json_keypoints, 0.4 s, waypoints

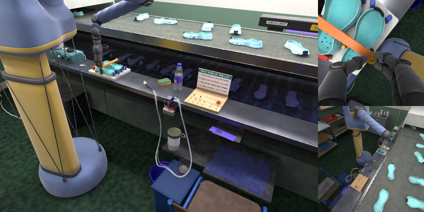R 466 -107 861, -1 1 -100, -95 -30 0, 17, tips 0 -21 176, 15 18 178, -15 18 177. Base. Camera -1011 -1080 1562, 80 24 -55, 30 -96 1
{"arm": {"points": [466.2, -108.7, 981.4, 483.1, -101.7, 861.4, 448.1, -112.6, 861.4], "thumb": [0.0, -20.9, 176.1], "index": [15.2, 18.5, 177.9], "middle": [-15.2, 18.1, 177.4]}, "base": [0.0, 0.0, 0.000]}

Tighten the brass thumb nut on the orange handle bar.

{"arm": {"points": [465.7, -111.1, 981.5, 475.4, -114.3, 861.4, 455.8, -104.3, 861.6], "thumb": [0.0, -13.9, 173.6], "index": [15.2, 12.5, 176.1], "middle": [-15.2, 12.8, 175.9]}}
